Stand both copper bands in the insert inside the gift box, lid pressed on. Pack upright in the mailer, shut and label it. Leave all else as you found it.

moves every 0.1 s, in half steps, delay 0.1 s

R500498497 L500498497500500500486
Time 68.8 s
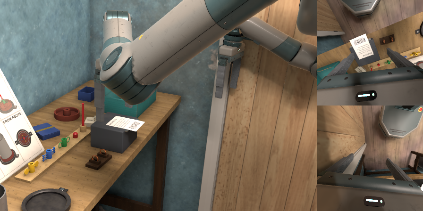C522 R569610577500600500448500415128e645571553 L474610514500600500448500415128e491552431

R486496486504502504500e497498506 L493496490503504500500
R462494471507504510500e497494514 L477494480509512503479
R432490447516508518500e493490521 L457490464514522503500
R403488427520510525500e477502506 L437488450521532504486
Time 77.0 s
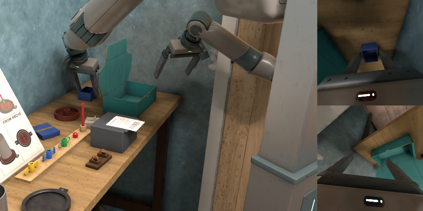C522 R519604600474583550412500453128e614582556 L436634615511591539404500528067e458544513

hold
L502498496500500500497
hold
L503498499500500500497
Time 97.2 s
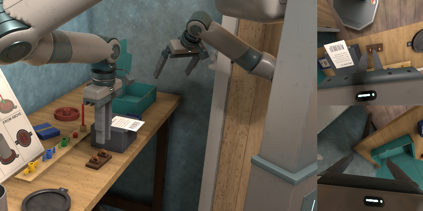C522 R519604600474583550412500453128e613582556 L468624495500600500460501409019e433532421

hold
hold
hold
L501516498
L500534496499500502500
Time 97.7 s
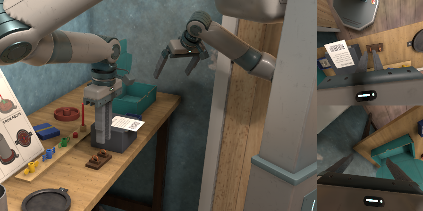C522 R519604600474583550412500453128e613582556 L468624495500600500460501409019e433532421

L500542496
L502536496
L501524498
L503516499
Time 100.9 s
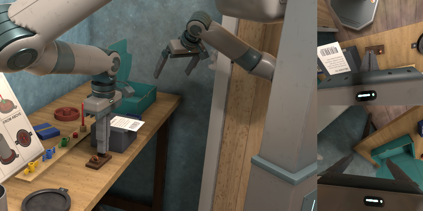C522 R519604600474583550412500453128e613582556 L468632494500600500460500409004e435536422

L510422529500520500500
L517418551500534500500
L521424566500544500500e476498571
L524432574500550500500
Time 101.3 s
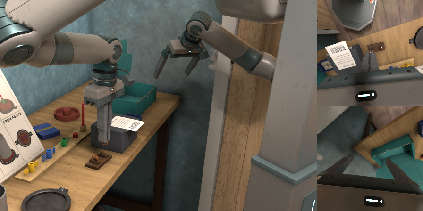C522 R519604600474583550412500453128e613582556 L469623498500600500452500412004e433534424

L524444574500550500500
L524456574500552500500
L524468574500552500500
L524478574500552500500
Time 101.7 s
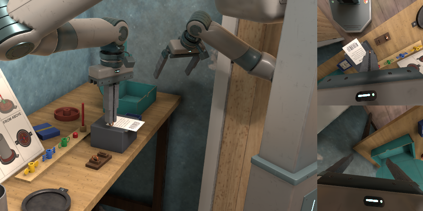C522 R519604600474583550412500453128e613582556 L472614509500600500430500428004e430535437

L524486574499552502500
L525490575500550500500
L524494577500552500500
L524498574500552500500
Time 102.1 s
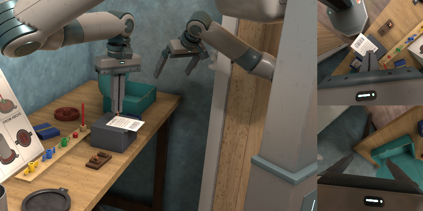C522 R519604600474583550412500453128e613582556 L475611521500600500413500451004e429537450

L524500574500552500500
L524504574500550500500e506498588
L523510576500550500500
L524514574500552500500
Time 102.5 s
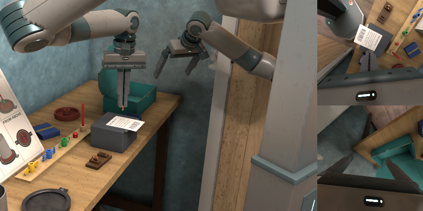C522 R519604600474583550412500453128e613582556 L478611533500600500403500477004e430538464

L524522574502552501500
L524530574502552501500
L524540574502550501500
L522546573500550500500
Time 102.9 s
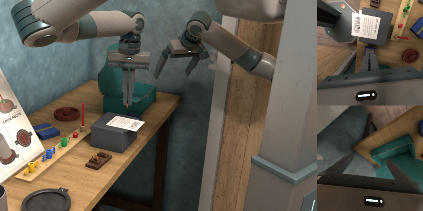C522 R519604600474583550412500453128e613582556 L482615545500600499400500505004e432538477

L518552558500540500500
L514552543502530501500
L509540522
L505522509502508501500
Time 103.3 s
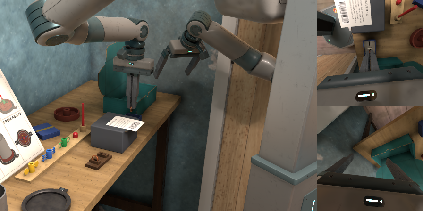C522 R519604600474583550412500453128e613582556 L485622555500600499404500528004e437539487

hold
hold
hold
hold
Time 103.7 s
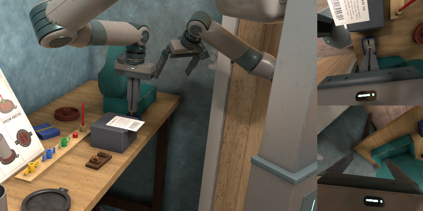C522 R519604600474583550412500453128e613582556 L485625556500600500405500531004e438541488

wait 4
L501514498
L501530498
L502538496501500498500
L501534498
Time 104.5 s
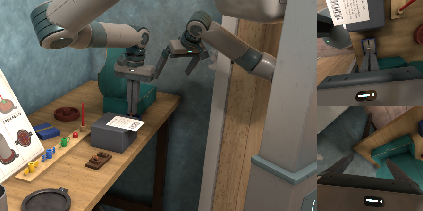C522 R519604600474583550412500453128e613582556 L485628556500600499405500531004e439541488

L501528498
L501522498
L503516499
hold
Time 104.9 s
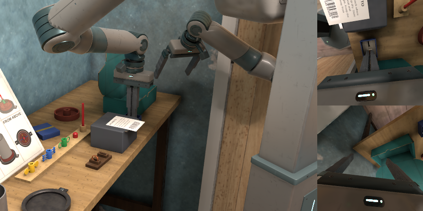C522 R519604600474583550412500453128e613582556 L485633556500600500405500531004e440543487

hold
hold
L501500498500500500511
hold
hold
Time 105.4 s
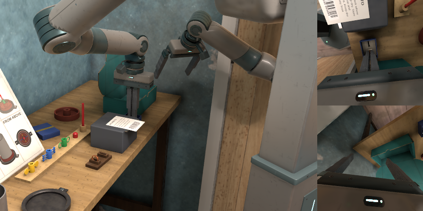C522 R519604600474583550412500453128e613582556 L485633556500600500405500531012e441544487

hold
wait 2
L501470498
L499442493500496500500e479474498
L492414471500482500500e465464480
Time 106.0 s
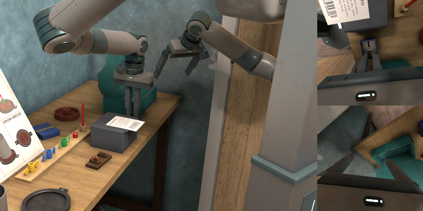C522 R519604600474583550412500453128e613582556 L485633556500600500405500531015e440544487

L485406446500468500503
L479410425500458500500
L476420414500452500503
L475436410499448502500
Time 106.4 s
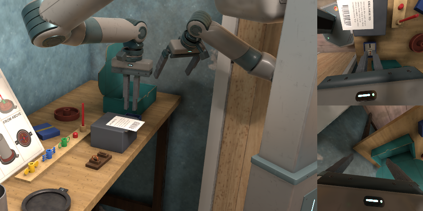C522 R519604600474583550412500453128e614582556 L483620550500600501402500518018e434539481

L474450409497448501500
L475464412498448499500
L475474412498448499500
L475482412500448500500
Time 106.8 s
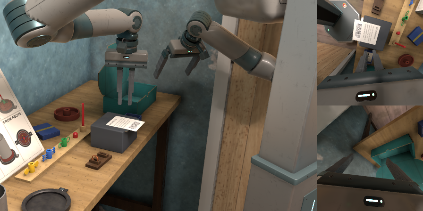C522 R519604600474583550412500453128e614582556 L479611536500600500400500491020e430536467

L475488410500448500500
L475494412500448500500
L475498412498448499500
L475502412497448501500e495478406
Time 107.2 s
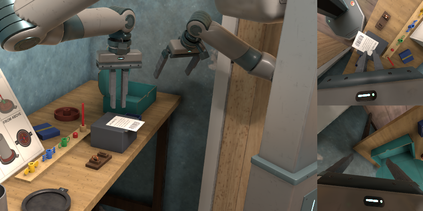C522 R519604600474583550412500453128e614582556 L475609522500600501407500463020e428534451

L475504412499448502500e497472407
L475510412499448502500
L475514412500448500500
L475522412500448500500
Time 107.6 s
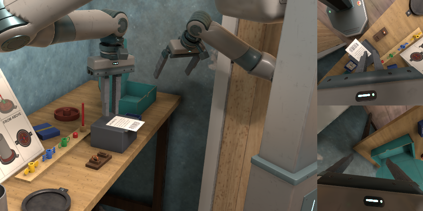C522 R519604600474583550412500453128e613582556 L471609510500600500419500441020e428531436

L475530412500448500500
L475540412500448500500
L477546415500450500500
L481554430500460500500
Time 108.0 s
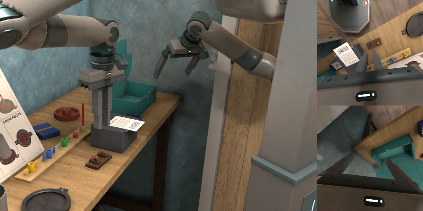C522 R519604600474583550412500453128e613582556 L466614495500600500442500419020e429526421

L487554449500470500500
L492542471
hold
hold
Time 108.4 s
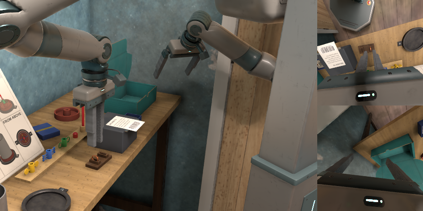C522 R519604600474583550412500453128e613582556 L463622485501600500458500409020e432524413

L503500499
hold
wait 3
L504498500
L505498503
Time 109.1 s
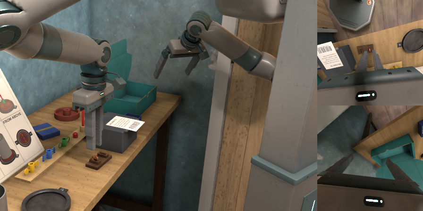C522 R519604600474583550412500453128e613582556 L463624485500600500459500409020e432524413

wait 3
L503498499
hold
L503500499
L503516499
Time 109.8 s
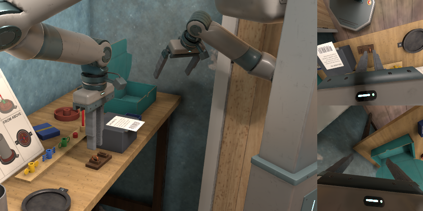C522 R519604600474583550412500453128e613582556 L463624485500600500459500409020e432524413

L503534499499498502500
L504540497
L504536497
L503524499
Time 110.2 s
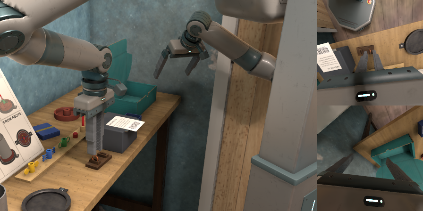C522 R519604600474583550412500453128e613582556 L464628485500600500460500408020e433526414

L503516499
L502512501
L503510499
hold
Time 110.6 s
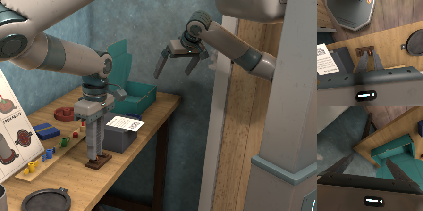C522 R519604600474583550412500453128e613582556 L464631485500600500460500408020e434528414

hold
hold
L502498501500500500495
hold
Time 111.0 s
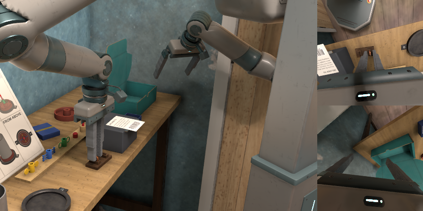C522 R519604600474583550412500453128e613582556 L464632485500600500460500408020e434529414

hold
L503498499500500500495
hold
L503498499500500500497
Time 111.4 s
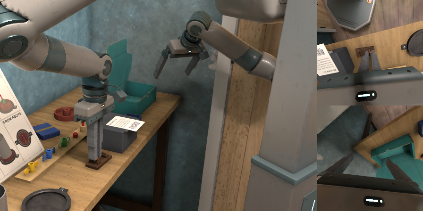C522 R519604600474583550412500453128e613582556 L464632485500600500460500408010e434529414

hold
L503498499500500500497
hold
hold
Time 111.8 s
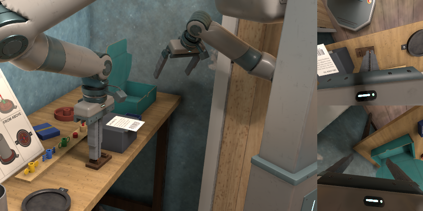C522 R519604600474583550412500453128e613582556 L464632485500600500460500408004e434529414

L503498499499500502505
hold
L502498501
hold
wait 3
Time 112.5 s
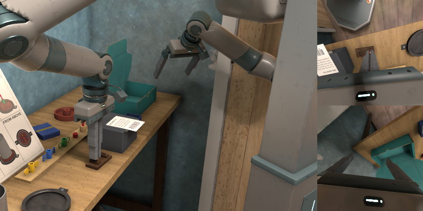C522 R519604600474583550412500453128e613582556 L464632485500600499460499408004e434529414

L504470502500502500500
L505440509500506500500e483474503
L511410528500518500500e476472517
L518396549500532500500e471478537
L524394565500544500500
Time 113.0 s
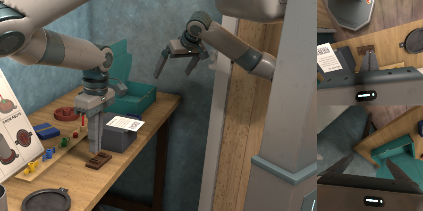C522 R519604600474583550412500453128e613582556 L464627486499600500458499409004e432526415

L526402573500550500500
L527418576498552499500
L527434576498552499500
L526452578500552500500
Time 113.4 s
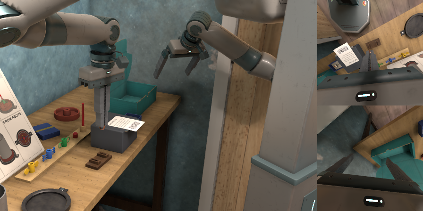C522 R519604600474583550412500453128e613582556 L467610497499600500436500423004e428526424

L526466578500552500500
L526476578500552500500
L527484576500552500500
L526492578500552500500
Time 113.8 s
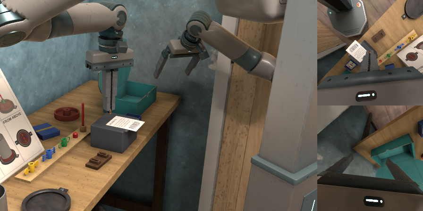C522 R519604600474583550412500453128e613582556 L471604509500600500417500444004e426529438

L526498578500552500500
L524504577500552500500
L525510575500552500500
L524518577500552500500e508510589
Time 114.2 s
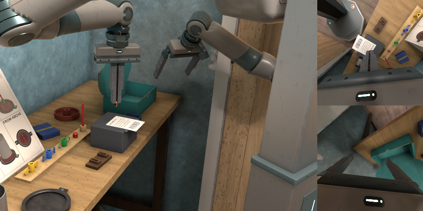C522 R519604600474583550412500453128e613582556 L474603521500600499405500469004e426532452

L526526578502552501500e512510589
L526538578502552501500
L526552578502552501500
L524566577500552500500
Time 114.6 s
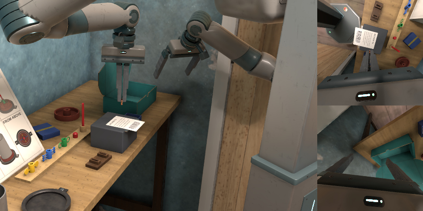C522 R519604600474583550412500453128e613582556 L478607533500600499400500497004e428534466

L524578572500550500500
L520578559502540501500
L514572543502528501500
L509550522502516501500
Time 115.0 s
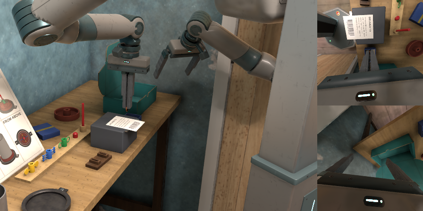C522 R519604600474583550412500453128e613582556 L482619545500600499403500524004e433538478

L505528509
hold
hold
hold
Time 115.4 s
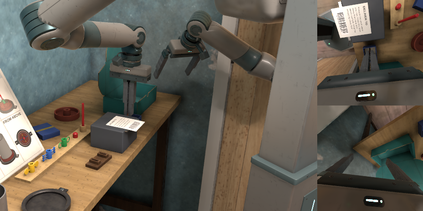C522 R519604600474583550412500453128e613582556 L482625548500600500405500531004e435540480

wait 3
L501498498
hold
hold
L501514498
L501530498
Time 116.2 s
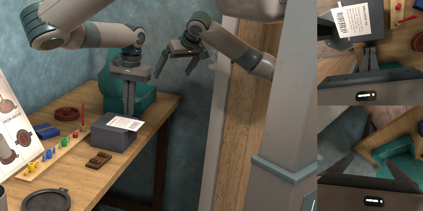C522 R519604600474583550412500453128e613582556 L482625548500600500405500531004e435540480

L501538498
L501536498
L501530498503500499500
L501524498
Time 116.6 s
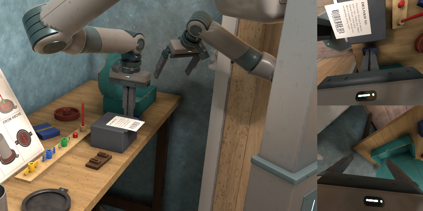C522 R519604600474583550412500453128e613582556 L482631548500600500405500531004e437542480

L501516498
hold
hold
hold
L500502500500500500511
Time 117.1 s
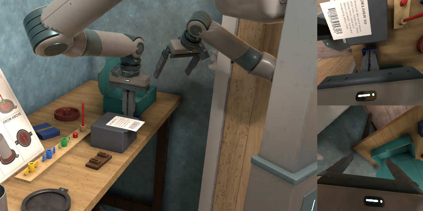C522 R519604600474583550412500453128e613582556 L482633548500600500405500531004e437543479

hold
hold
hold
hold
hold
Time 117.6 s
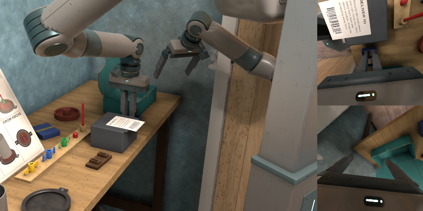C522 R519604600474583550412500453128e613582556 L482634548500600500405500531015e438544479

L501472498
L497442496500498500500e480472504
L480406495500490500500e464454496
L463384489500480500516
L444374483500472500500
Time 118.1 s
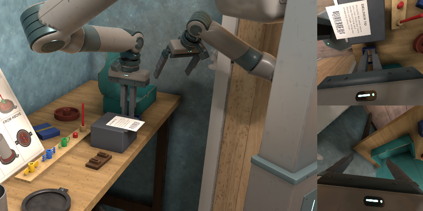C522 R519604600474583550412500453128e613582556 L481627548500600501405500530015e435540479

L432372480500466500530
L419384475498460499500
L409398473498454499515
L403422470498452499500
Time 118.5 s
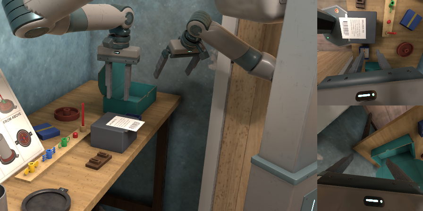C522 R519604600474583550412500453128e613582556 L471608545500600501401500513046e427531472

L401442471499450502516
L399464470499450502500
L398480472499448502500
L398496472500448500500e485474444
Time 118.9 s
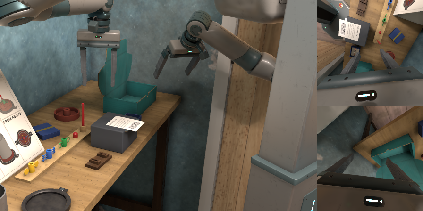C522 R519604600474583550412500453128e614582556 L456597540500600500401500487077e422523462

L398510472500448500500
L398526472500450500500
L400544473500450500500
L402568472499452502500
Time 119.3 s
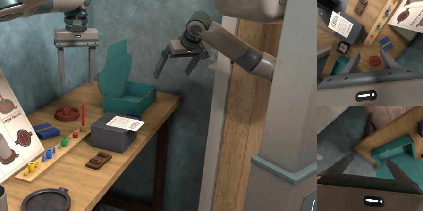C522 R519604600474583550412500453128e613582556 L439598536500600500409500459077e420520454

L408590474501454503500
L414608475501456503500
L422614477501460503500
L442606482502470501500
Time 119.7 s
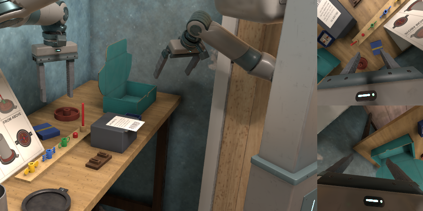C522 R519604600474583550412500453128e613582556 L424611532500600500422500438077e422523449

L463588489502480501500
L483558494e511520510
hold
L500510500
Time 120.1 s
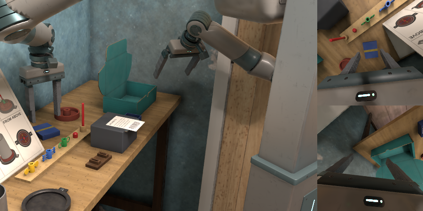C522 R518604600474583550412500453128e613582556 L416626529501600500431501427077e425529450

L500500500499500502500
hold
hold
L502522501
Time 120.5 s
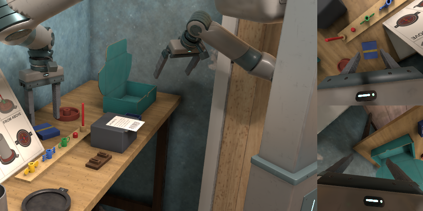C522 R519604600474583550412500453128e614582556 L416627529500600500432500427077e425529450

L502544501500502500500
L503558499
L503554499
L503538499
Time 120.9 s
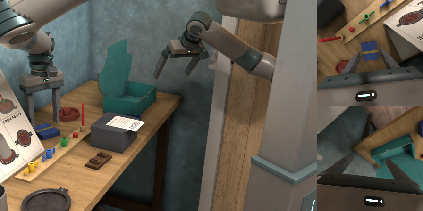C522 R519604600474583550412500453128e614582556 L416633530500600500431500427077e426531452

hold
L501506498499500502500
hold
L503498499
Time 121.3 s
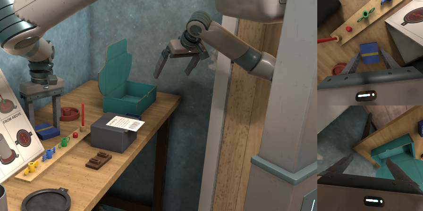C522 R519604600474583550412500453128e613582556 L416638530500600500431500428077e428534453

L502498501500500500493
hold
L502496501500500500493
hold
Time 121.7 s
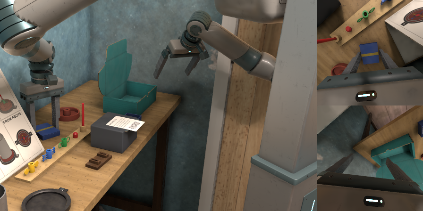C522 R519604600474583550412500453128e613582556 L415638529500600500431500428070e428534453

L503496499500500500493
hold
hold
hold
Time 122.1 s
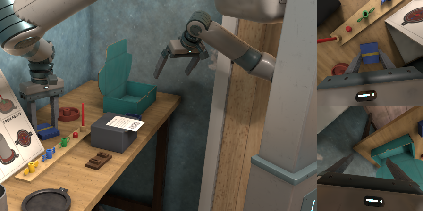C522 R519604600474583550412500453128e614582556 L415638529500600500431500428062e428534454

L504470500500500500493
L508438502500502500504
L521400508500510500500
L538378514499518497500
L555364520497524496500e471446504
